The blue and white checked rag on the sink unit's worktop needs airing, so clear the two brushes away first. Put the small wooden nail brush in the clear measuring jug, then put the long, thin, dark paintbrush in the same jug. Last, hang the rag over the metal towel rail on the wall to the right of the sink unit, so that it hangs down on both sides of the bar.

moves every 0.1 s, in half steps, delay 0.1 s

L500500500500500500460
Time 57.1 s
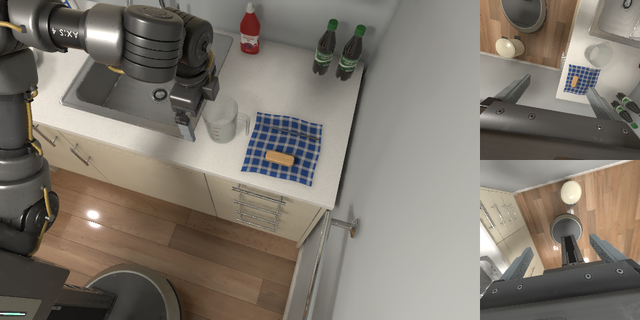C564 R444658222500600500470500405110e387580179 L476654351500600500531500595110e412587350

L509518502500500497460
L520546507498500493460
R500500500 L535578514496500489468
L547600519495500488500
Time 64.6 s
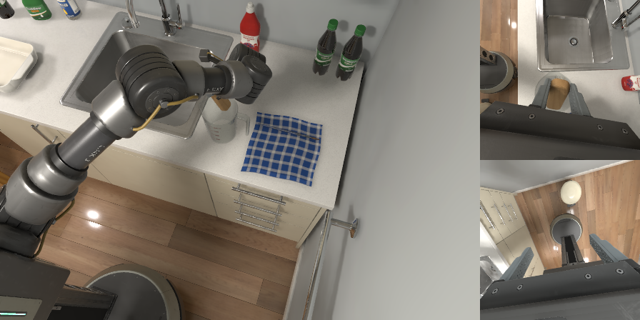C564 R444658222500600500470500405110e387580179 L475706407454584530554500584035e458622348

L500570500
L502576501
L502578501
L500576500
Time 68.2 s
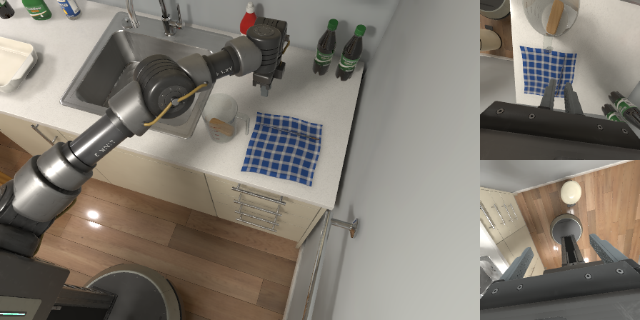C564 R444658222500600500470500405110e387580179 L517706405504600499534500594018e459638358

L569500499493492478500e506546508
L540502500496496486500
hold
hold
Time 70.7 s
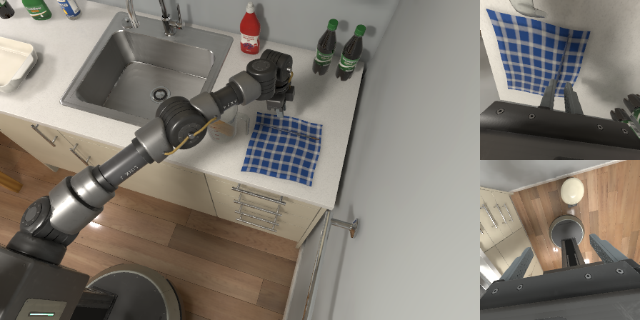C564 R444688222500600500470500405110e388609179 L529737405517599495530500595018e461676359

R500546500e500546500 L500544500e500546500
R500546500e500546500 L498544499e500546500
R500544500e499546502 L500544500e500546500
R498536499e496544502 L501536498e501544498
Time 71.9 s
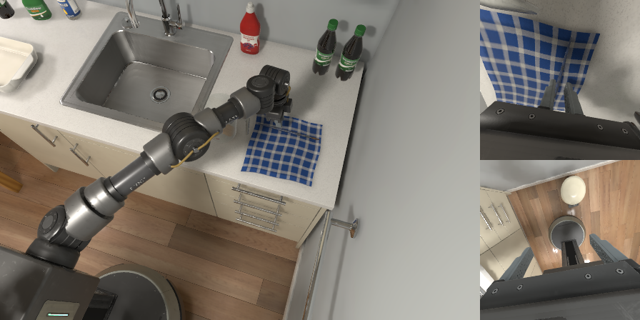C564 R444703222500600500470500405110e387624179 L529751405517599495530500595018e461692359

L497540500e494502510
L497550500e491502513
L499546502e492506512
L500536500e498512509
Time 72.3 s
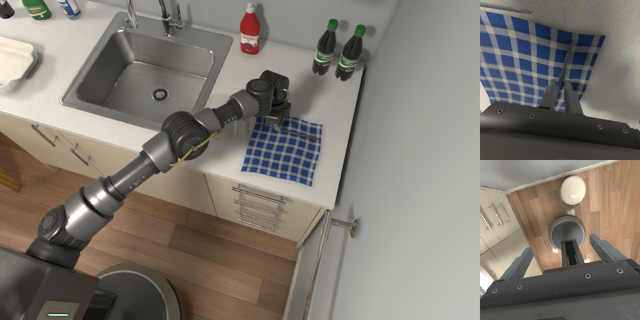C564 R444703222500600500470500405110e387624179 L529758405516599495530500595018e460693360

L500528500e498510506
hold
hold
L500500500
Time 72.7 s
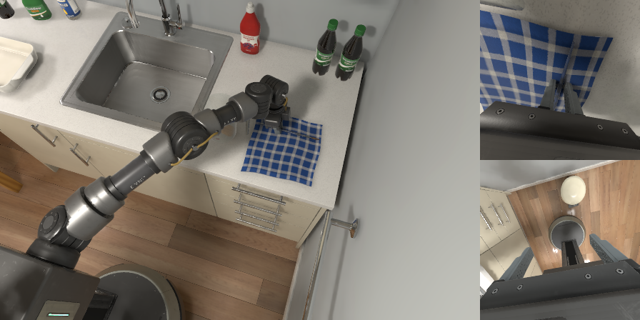C564 R444703222500600500470500405110e387625179 L529763405517599495530500595018e460695361

L500500500500500500491
L500500500500500500491
L500500500500500500491
hold
L498500499500500500495
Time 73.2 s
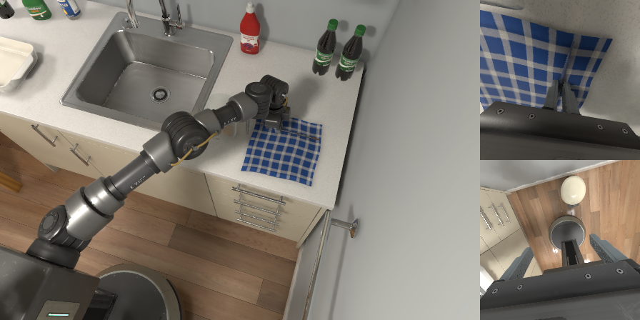C564 R444703222500600500470500405110e387625179 L529763405517599495530500595008e460695361

hold
hold
L500500500
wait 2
L498474499500502500500
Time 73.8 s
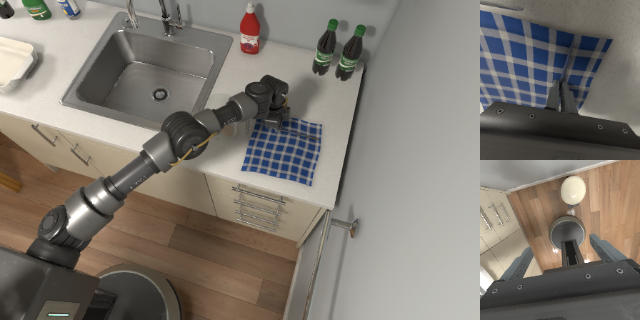C564 R444703222500600500470500405110e387625179 L529763405517599495530500595006e460695361

L493450499499506502500
L481430497499518504500
L468430494502530507500
L461432493503538508500
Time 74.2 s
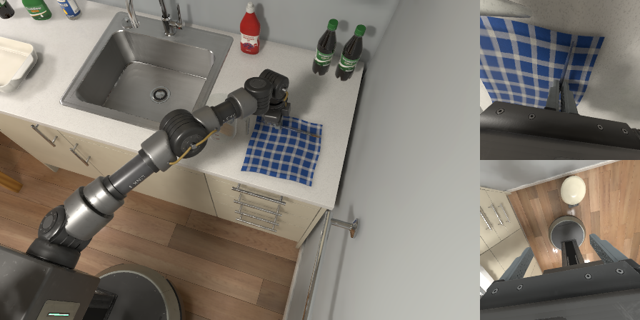C564 R444703222500600500470500405110e387625179 L528755405515599494534500594006e459691361

L458438493505540510500
L457442495505540510500
L457442495506542508500
L457442495506542508500
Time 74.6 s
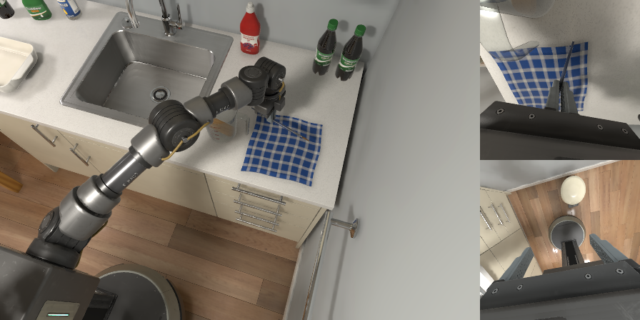C564 R444703222500600500470500405110e387625179 L520743404508599494558500582006e456678360

L457442495506542508500
L459444496508540507500
L461446496508540507500
L463446497510540506500
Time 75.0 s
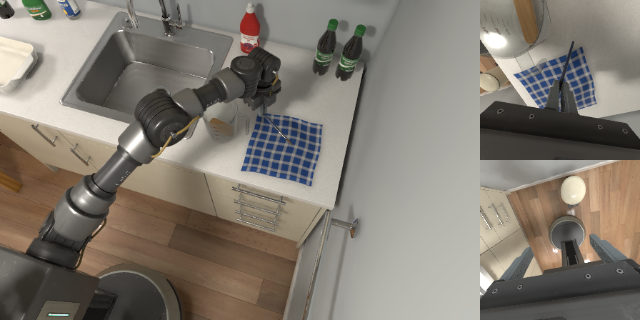C564 R444703222500600500470500405110e387625179 L512732403502600497578500562006e451666356

L463448497510540506500
L464450498513542506500
L467454498513540506500
L474460499512534505500
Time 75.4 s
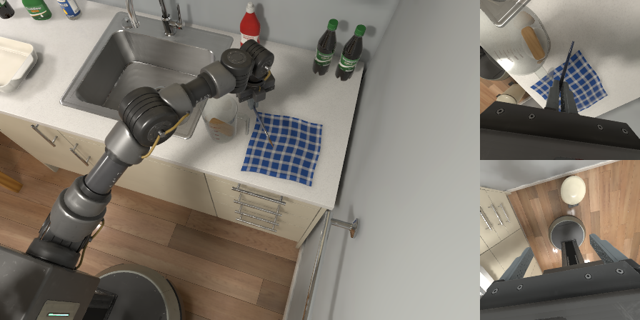C564 R444703222500600500470500405110e387625179 L504722403499600504592500538006e447655351

L479468500510528503500
L483474501509526502500
L483470501511528502500e485476487
L479466500514534502500e477478499
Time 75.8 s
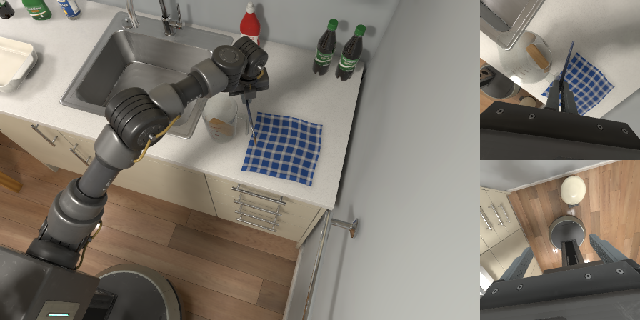C564 R444703222500600500470500405110e387625179 L500715403498599512598500518006e444648345

L474464496517538502500e468474504
L470464495519540503500e461472506
L476466498518538500500e454472508
L480468502520538498500e446472511
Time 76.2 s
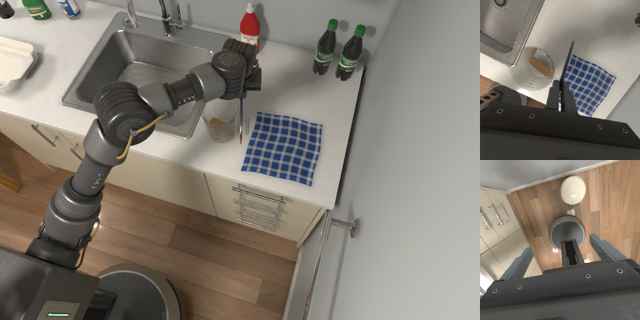C564 R444703222500600500470500405110e387625179 L496709403502597522600499494006e438643345

L485472503520538496500e439472516
L486472501520538496500e433472519
L487474500519536493500e430478527
L489476501519536493500e428488535
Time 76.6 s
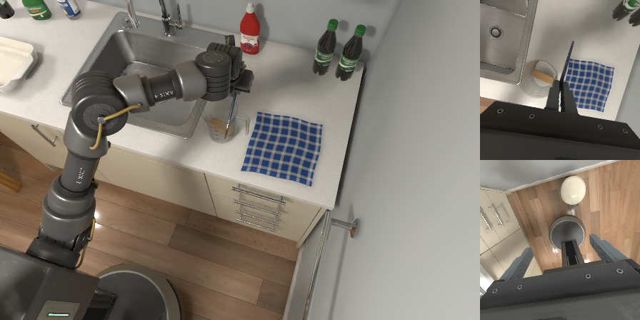C564 R444703222500600500470500405110e387625179 L493703404511594533595500469006e427638348

L492480501519536490500e424498546
L494482500520536489500e423508553
R500500500 L494482500519534487500e424520558
L496484499517536486500e424532564
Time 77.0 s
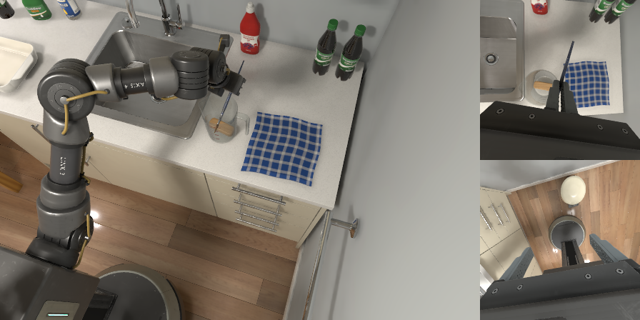C564 R444703222500600500470500405110e387625179 L491699404526587541585500447006e412637356

L498484499519534484500e427542569
L498486499517534483500e432552571
L500486497517534483500e433554563
L500488497516534482500e432550552
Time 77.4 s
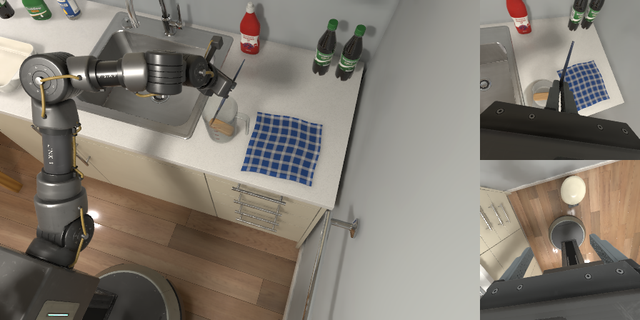C564 R444703222500600500470500405110e387625179 L490696404545578543570500428006e398644370

L500486497515534479500e431548544
L500484494514536478500
L498486493511536478500
L498486493511534478500
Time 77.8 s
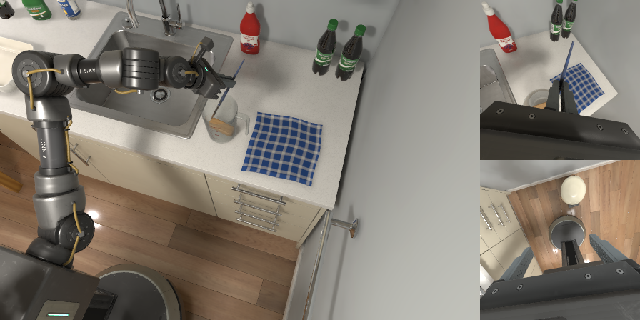C564 R444703221500600500470500405110e387625179 L490693403564566538551500414006e385654379

L500486494508534478500
L500486494508532478500
L498488493504526483500
L498492493503518487500
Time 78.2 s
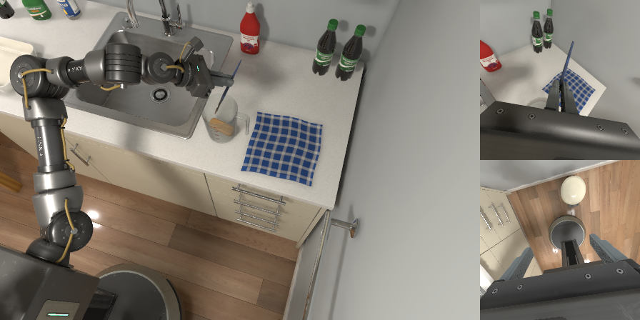C564 R444703222500600500470500405110e387625179 L490690402581554525530499405006e374667386

L498496496501510493500
hold
hold
hold
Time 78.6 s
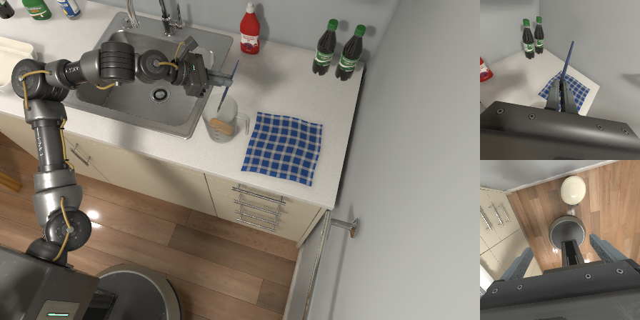C564 R444703222500600500470500405110e387625179 L490689401586548519522499402006e370672388

L496526499502500501500
L491554498
L489574498503500500500
L487580500
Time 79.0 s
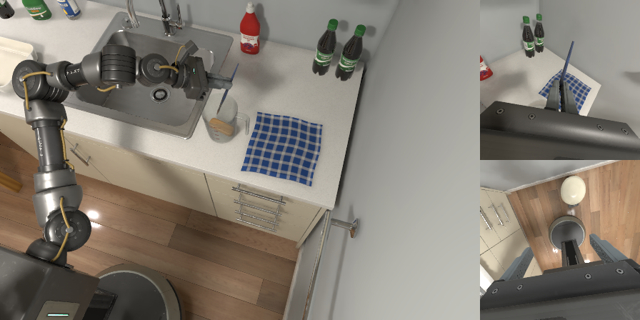C564 R444703221500600500470500405110e387625179 L489694401585548519522500402006e369675389

L487582497
L488582495
L488580495
L487580497
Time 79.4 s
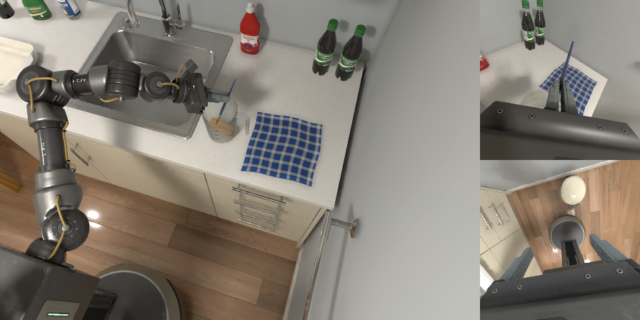C564 R444703222500600500470500405110e387625179 L487710401586548519522500402006e366683391

L487568497
L490554499
L493542499
L494534498
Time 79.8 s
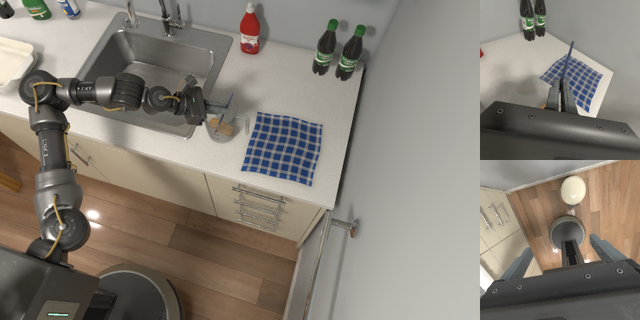C564 R444703222500600500470500405110e387625179 L485723400586548519522500402006e363690392

L497520497
L498508499500502500514
hold
hold
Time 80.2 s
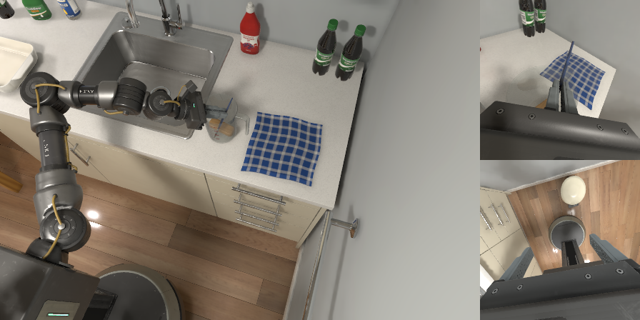C564 R444703222500600500470500405110e387625179 L484728400586548519522500402006e362692393

hold
hold
hold
L500494500
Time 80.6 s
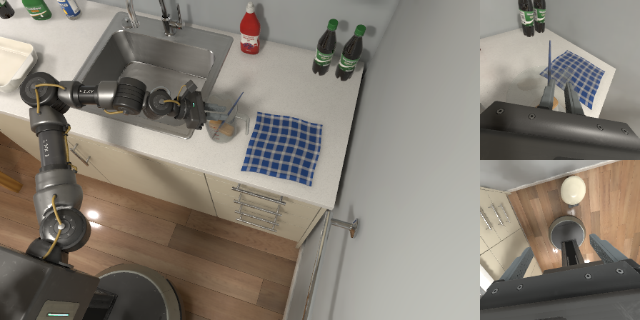C564 R444703222500600500470500405110e387625179 L484728400586548519521500402020e362692393

L498468499499500502500
L497436497
L497410497499500502500
L498402496499502502516
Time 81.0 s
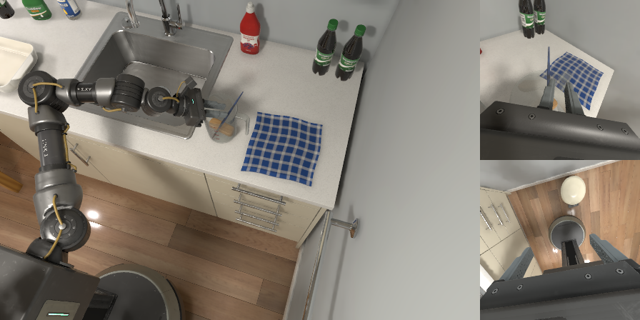C564 R444703222500600500470500405110e387625179 L484723400585549518521500402020e362689392

L510402488500502503500
L529414475500502503500e541450493
L560444454500502503500
L587480438499502502500
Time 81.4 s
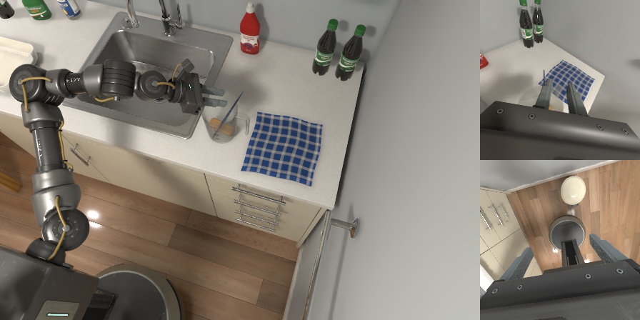C564 R444703222500600500470500405110e387625179 L485704398585550517520500402035e366678390

L601508428499504504500
L598524429499506507500
L589538434498510511500
L580554437497514516500
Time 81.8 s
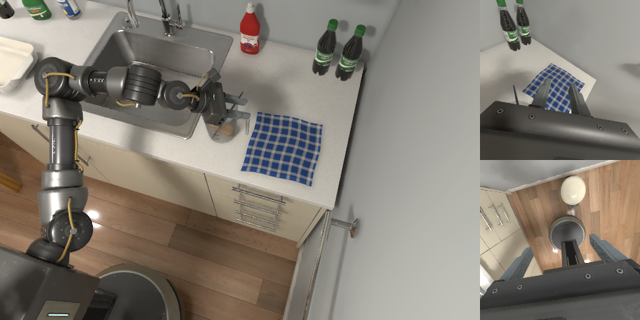C564 R444703222500600500470500405110e387625179 L503703385583553515517500402036e386673390

L569570444496518523500
L559584450497520529500
L542592460500524531500
L530596468500526531500
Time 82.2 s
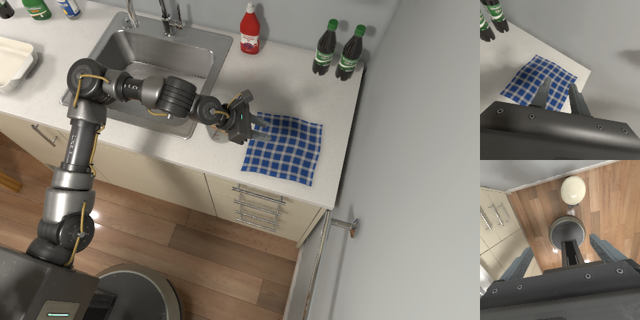C564 R444703222500600500470500405110e387625179 L517716374575565505507500400036e406674388

L519598474500526534500
L513598479501526535500
L510596482503526534500
L509592484505524531500
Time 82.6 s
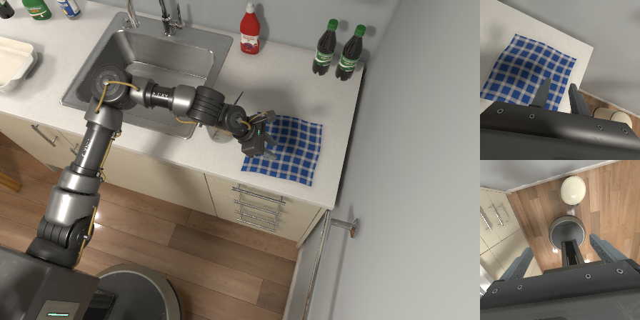C564 R444703222500600500470500405110e387625179 L522735368558581494489500401036e420674384

L506574487505520525500
L504552493503514518500
L501528496502508510500
hold
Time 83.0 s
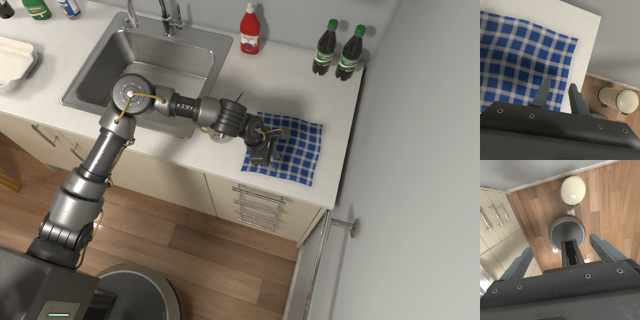C564 R444703222500600500470500405110e387625179 L524750366542590489476500403036e433673377

hold
hold
hold
L504518498
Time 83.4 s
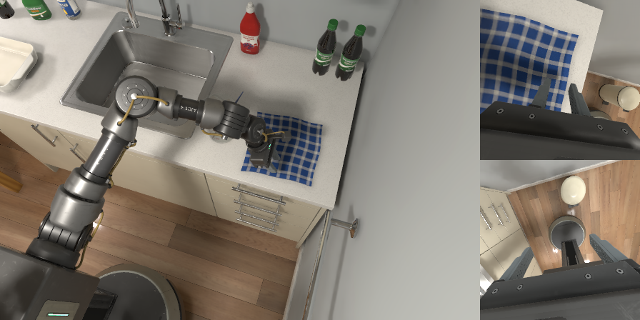C564 R444703222500600500470500405110e387625179 L524752366540591489474500403036e434673376

L508536499
L511546499
L511544499
L505534497
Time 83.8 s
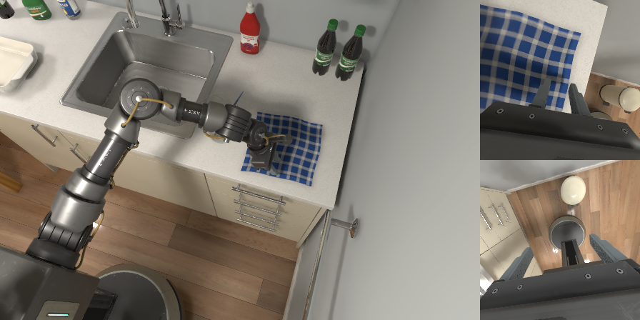C564 R444703222500600500470500405110e387625179 L525757365540591489475500403036e436675376

L503522497
L500510497
hold
hold
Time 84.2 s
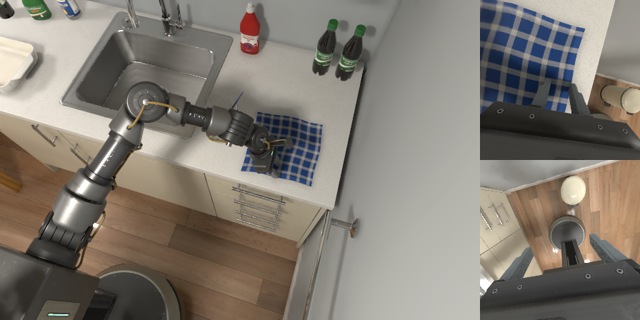C564 R444703222500600500470500405110e387625179 L526762365540591489475500403036e438678375

L500502500
L500502500500500500490
L500502500500500500490
L500502500500500500490
L500502500500500500490
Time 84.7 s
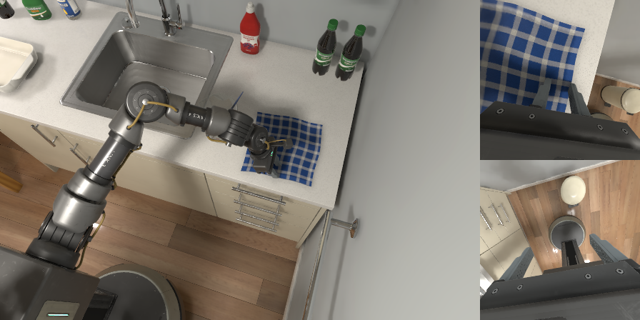C564 R444703222500600500470500405110e387625179 L526762365541591489475500403028e438678376

L500500500500500500490
L500502500500500500491
L500502500500500500492
hold
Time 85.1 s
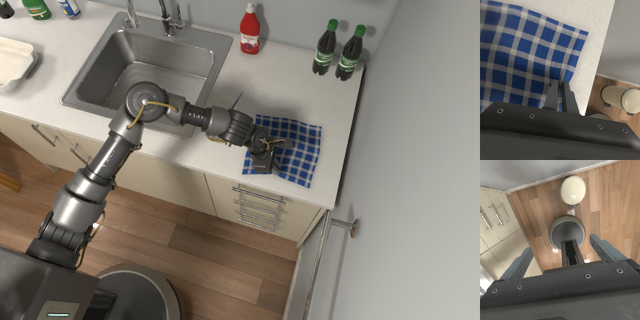C564 R444703222500600500470500405110e387625179 L526762365541591489475500403008e438678376

L500500500500500500495
hold
hold
hold
hold
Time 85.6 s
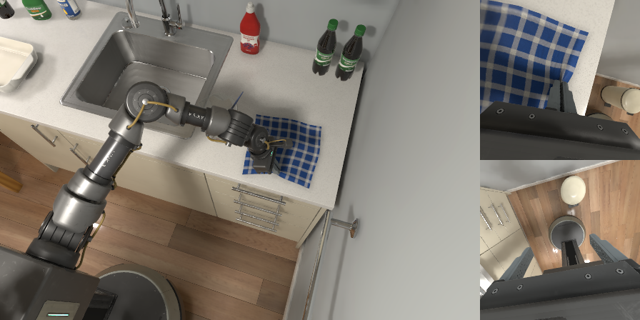C564 R444703222500600500470500405110e387625179 L526762365541591489475500403004e438678376

hold
L501470496498502496500
L504436493496502489500
L505408488495504485500
L505400485496504483500
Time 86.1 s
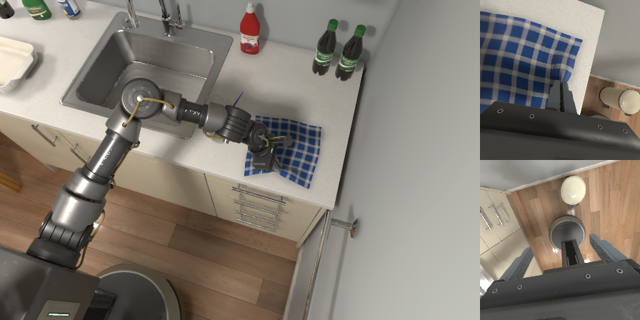C564 R444703222500600500470500405110e387625179 L527755364545589488474500404004e435676377

L504394480496506483500
L502394476496504483500
L502392467494506482500
L497392458493506481500
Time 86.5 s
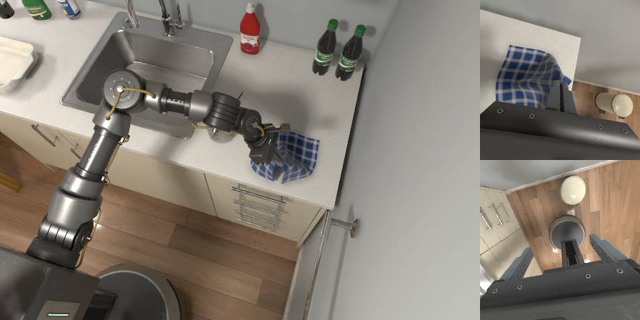C564 R444703222500600500470500405110e387625179 L527735360554583483471500404004e428671379

L493392447493506481500
L491392437493506481500e468482504
L489394430493506481500
L487396429493506481500
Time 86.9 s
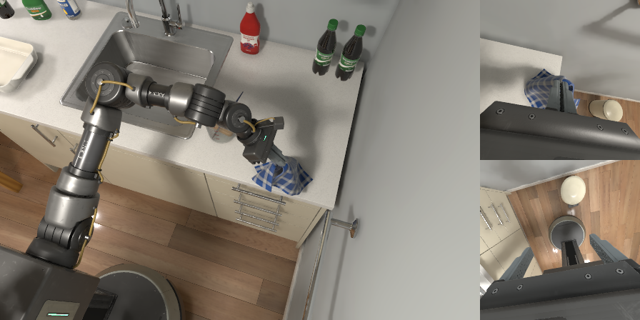C564 R444703222500600500470500405110e387625179 L526714350564574477467500406004e421666379

L487396426491506479500
L487396426491506479500
L486394425491506479500
L486396425493506481500
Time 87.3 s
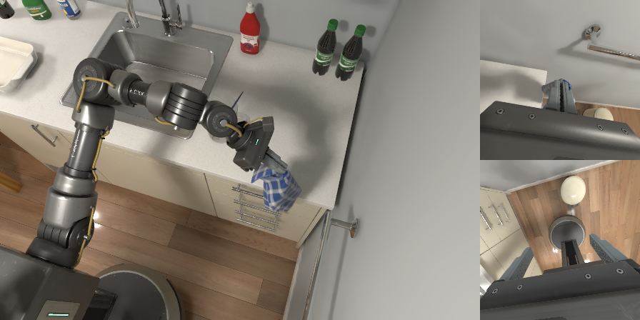C564 R444703222500600500470500405110e387625179 L523693336572563471463500407004e416661378

L486396425491508479500
L486394425491508479500
L484394426491506479500
L484396426491506479500
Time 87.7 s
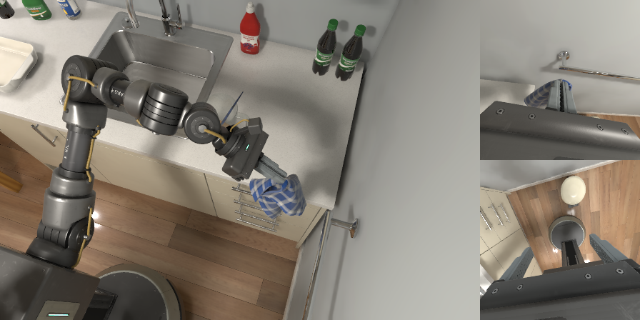C564 R444703222500600500470500405110e387625179 L520673321578552465459500409004e413655375

L489398424491506479500
L495400422490506481500
L507408424492506482500
L517414422492506482500
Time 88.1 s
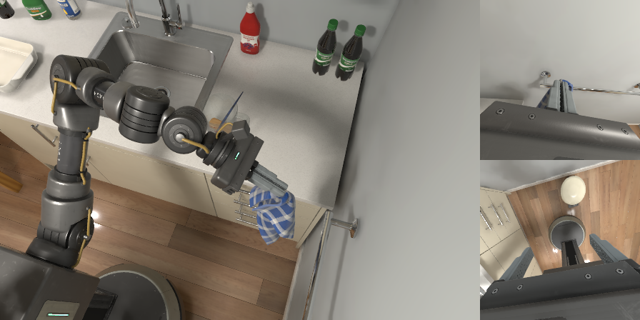C564 R444703222500600500470500405110e387625179 L518653306583539460456500410004e411647369

L530422423492506482500
L539432423492506485500
L548444428493504486500
L556454432493504486500e553484448
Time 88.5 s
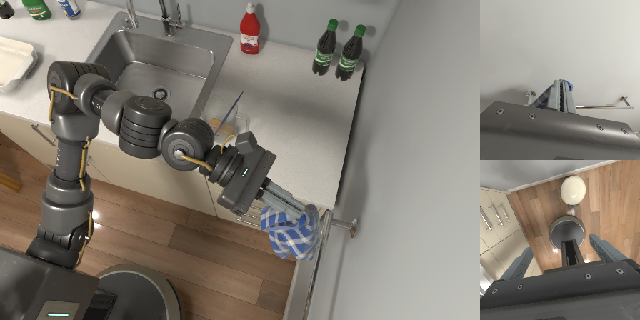C564 R444703222500600500470500405110e387625179 L524639291585528455453500412004e416640359

L562464437493504489500e566498454
L566472441494504492500e570502452
L568478445495502493500e568504448
L568482448497502492500e566510448
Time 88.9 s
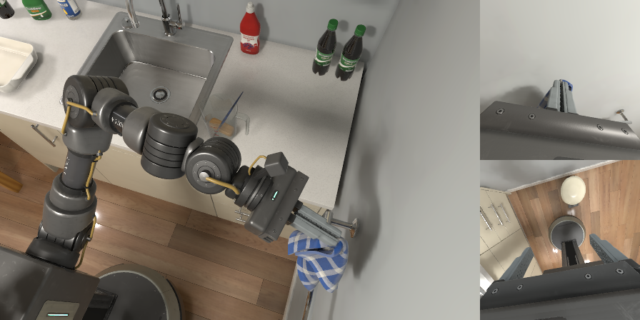C564 R444703222500600500470500405110e387625179 L536632279585521452451499413004e427638349

L560488454e557512452
L550490464497500495500
L528494479
L511496493
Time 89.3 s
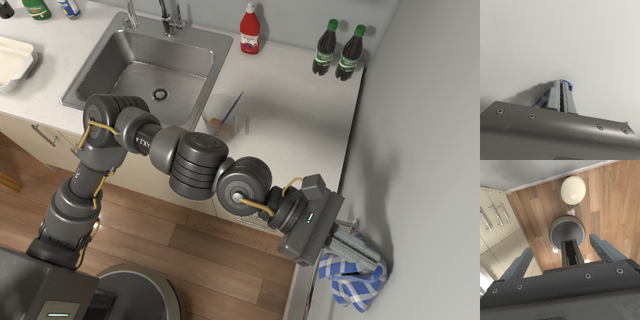C564 R444703221500600500470500405110e387625179 L548630271586518452451500413004e438640339

hold
L499498502500502500500
hold
hold
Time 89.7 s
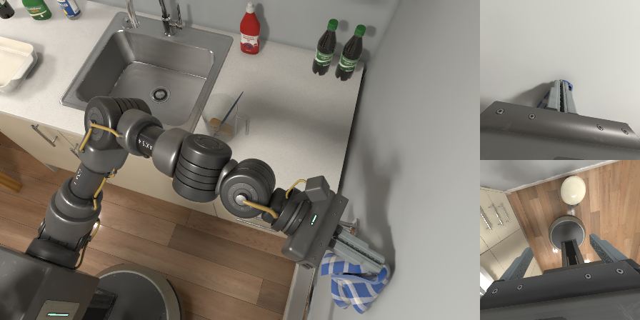C564 R444703222500600500470500405110e387625179 L548629270586517451450500413004e439640337

hold
L497500500
hold
hold
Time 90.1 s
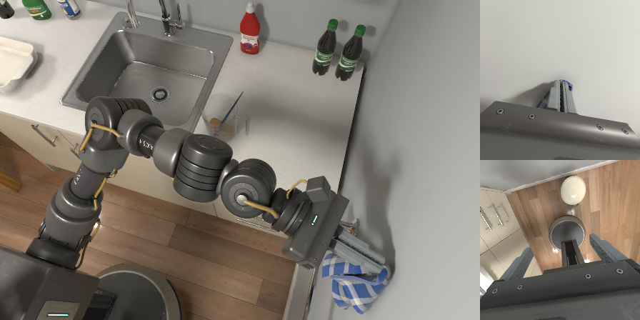C564 R444703222500600500470500405110e387625179 L548630270585517451450500413004e439640337

hold
hold
hold
hold
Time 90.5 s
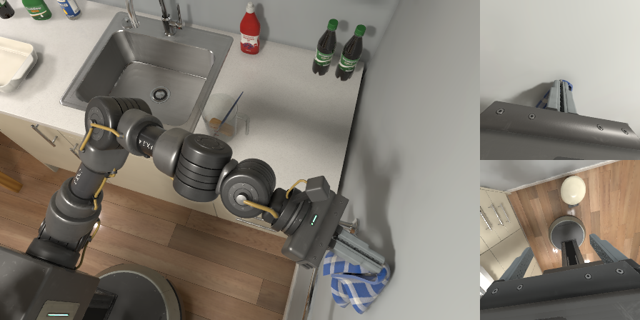C564 R444703222500600500470500405110e387625179 L548630270585517451450500413004e439640337

hold
hold
L500504500
L500524500
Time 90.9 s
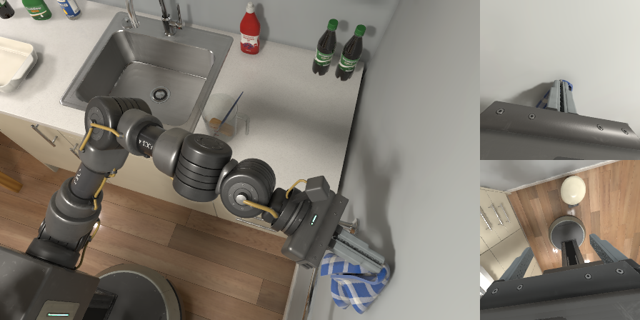C564 R444703222500600500470500405110e387625179 L548630270585517451450500413004e439640337

L500548500
L500566500
L500572500
L501572498
